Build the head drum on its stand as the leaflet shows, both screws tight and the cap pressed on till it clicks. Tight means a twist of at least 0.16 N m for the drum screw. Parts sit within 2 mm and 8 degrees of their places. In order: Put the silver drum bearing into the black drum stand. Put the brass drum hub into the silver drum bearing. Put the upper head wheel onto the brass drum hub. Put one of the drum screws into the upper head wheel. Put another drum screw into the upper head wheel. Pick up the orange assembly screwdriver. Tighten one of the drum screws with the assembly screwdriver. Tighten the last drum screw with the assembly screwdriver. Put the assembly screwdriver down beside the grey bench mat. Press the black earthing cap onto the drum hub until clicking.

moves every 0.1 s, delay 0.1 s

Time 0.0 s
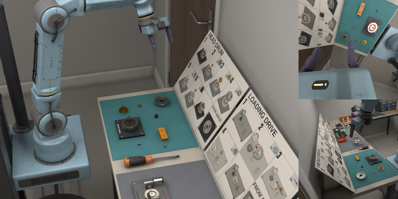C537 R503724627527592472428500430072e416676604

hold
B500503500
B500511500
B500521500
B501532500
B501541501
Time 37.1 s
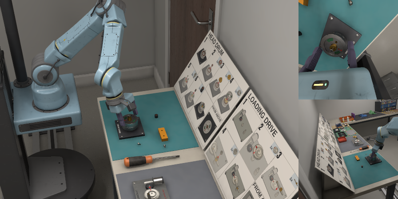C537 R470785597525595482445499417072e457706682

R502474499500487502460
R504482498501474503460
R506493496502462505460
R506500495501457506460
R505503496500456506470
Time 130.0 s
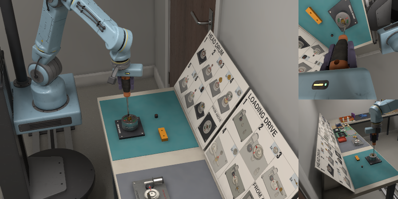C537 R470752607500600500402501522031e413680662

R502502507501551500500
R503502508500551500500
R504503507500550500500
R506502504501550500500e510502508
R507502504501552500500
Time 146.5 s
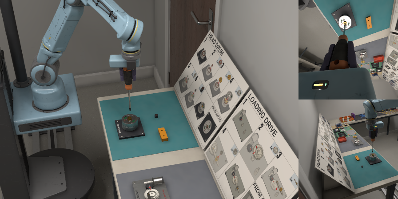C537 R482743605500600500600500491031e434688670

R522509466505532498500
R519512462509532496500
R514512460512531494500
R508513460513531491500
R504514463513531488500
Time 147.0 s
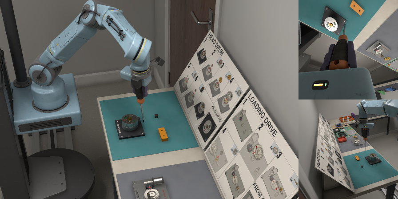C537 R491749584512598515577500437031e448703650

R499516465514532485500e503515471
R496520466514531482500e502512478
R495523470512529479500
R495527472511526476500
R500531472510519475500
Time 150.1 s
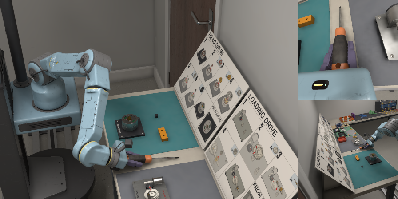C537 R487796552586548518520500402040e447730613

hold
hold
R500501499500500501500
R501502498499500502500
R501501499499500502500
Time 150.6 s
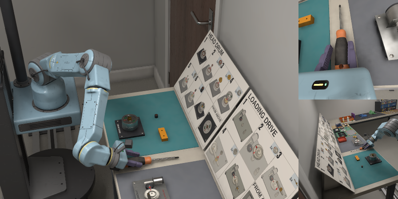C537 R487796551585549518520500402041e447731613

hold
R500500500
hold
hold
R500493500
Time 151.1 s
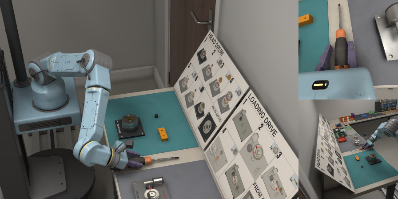C537 R487796551585550518520500402041e447731614

R500484500500500500485
R501473503500500501500
R502469509500500502500
R505476526498500506500
R508489543497501511500
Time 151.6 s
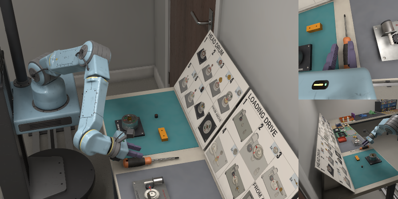C537 R488784556583554517520500402026e447721621

R512498553497501513500e520477555
R511501553497501513500e519482557
R510502554497501513500e515484558
R510502554498501514500
R511502555498501514500
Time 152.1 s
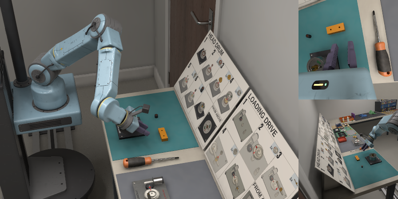C537 R494784585567573512518500402026e457711652

R511503554497501514500
R510502554497500513500
R510502553498500513500e504500557
R508504547498501512500
R507508538498501510500
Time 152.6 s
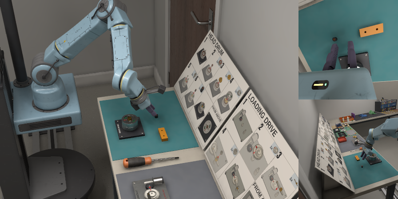C537 R500785613548587508517500401026e460709683

R504512522499500506500
R502513508
R500508501
hold
hold
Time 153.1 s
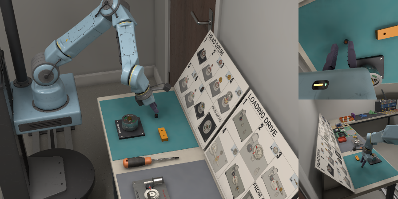C537 R502790619543590507517500401026e461711688

hold
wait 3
R500509500
R501517500
R501518500
R500514501
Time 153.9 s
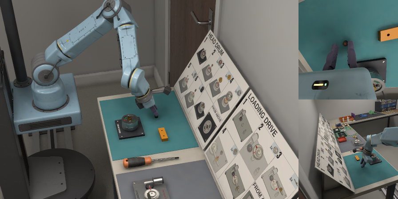C537 R502795619543590507517500401026e463714688

R499508501
hold
hold
R500500500500500500474
hold
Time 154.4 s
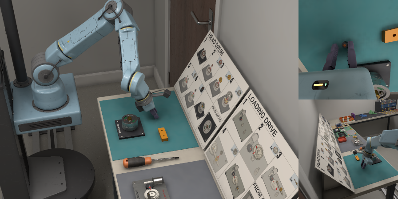C537 R502797619543590507517500401026e464715687

hold
hold
hold
hold
hold
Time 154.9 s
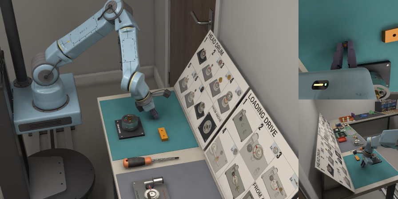C537 R502797619543590507517500401012e464715687

hold
R500492499
R497483497500501500500
R485474490500504500500e488485500
R472470481500507500500e484481496
R462468474500510500500
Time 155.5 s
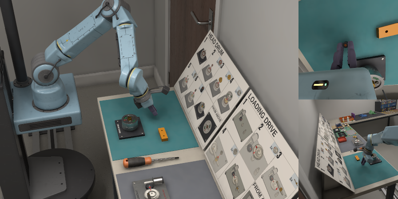C537 R497789617544590506513500401012e459709687

R457471471500511500500
R459477472500511500500
R465484476500509501500
R478496485500505501500
R490507493500503500500
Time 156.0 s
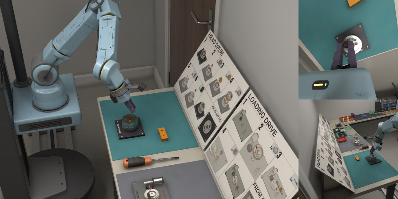C537 R478777604544590498496500400012e451701681

R498509498
hold
hold
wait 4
R500501501
R500502501
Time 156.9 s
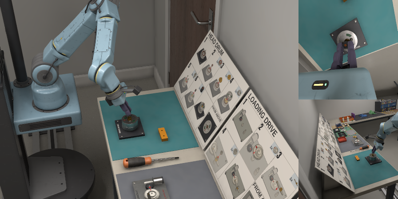C537 R475779602544590497493500400012e452701679

R501503500
R500504500
R500504500
R500504500
R500504500
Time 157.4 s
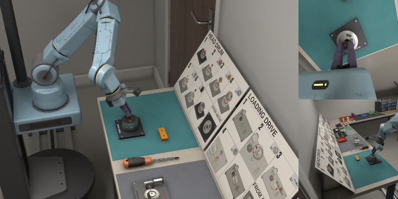C537 R475781602544590497493500400012e453702679

R500504501
R501505500
R500504500
R500504500
R500505500
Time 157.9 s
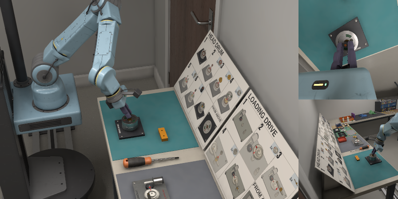C537 R475782603544590497493500400012e454703678

R500506500
R500507500
R500508500
R501509500
R500510500
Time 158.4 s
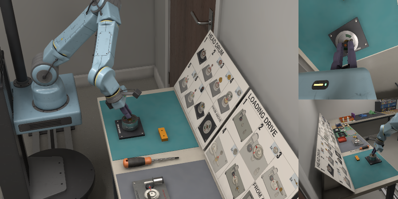C537 R475783602545589497493500400012e454703678

R500511500
R500512500
R501501499500500500500
R501501500500500502500
hold
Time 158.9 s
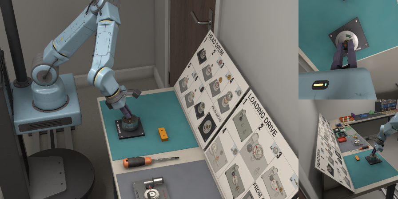C537 R475783603545589498493501400012e453703678

hold
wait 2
R500500500
R500500500500500501500
hold
hold
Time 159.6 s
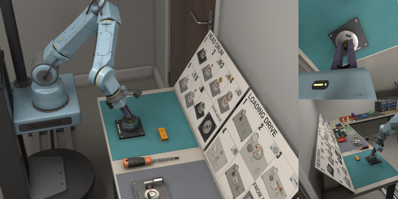C537 R475783603544590497493500400012e454703678

R500499500500500500510
R500499500500500500509
hold
hold
hold
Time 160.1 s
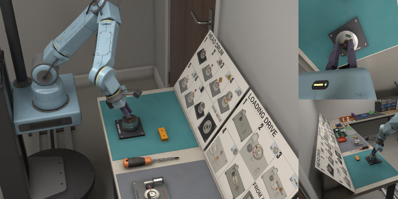C537 R475782602544590497493500400021e453703678

R500500499
R500500497
R500501497
hold
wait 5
R500492500
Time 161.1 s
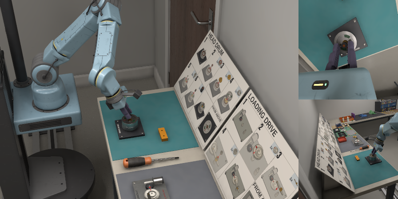C537 R475783602544590497493500400021e454703677

R498483500500500500529
R490471500
R481463501
R472463501
R470471501
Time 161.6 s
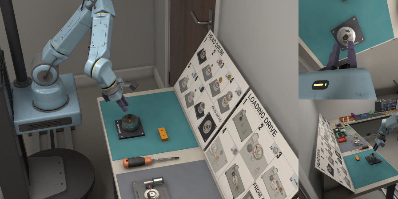C537 R471771602544590497493500400022e446696680

R476481501
R486488501e490493503
R494494500
R498499500
hold
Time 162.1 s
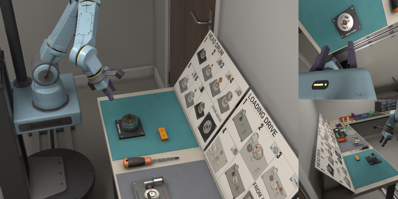C537 R460761603544590497493500400050e436689681

hold
hold
hold
hold
hold
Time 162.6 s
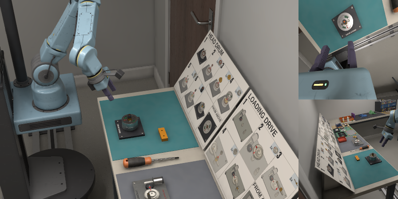C537 R460761603544590497493500400050e436689681

hold
hold
hold
hold
hold
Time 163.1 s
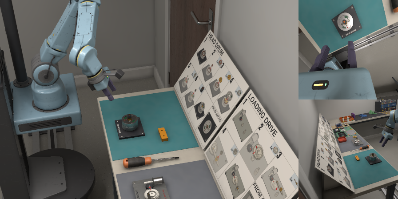C537 R460761603544590497493500400050e436689681

done
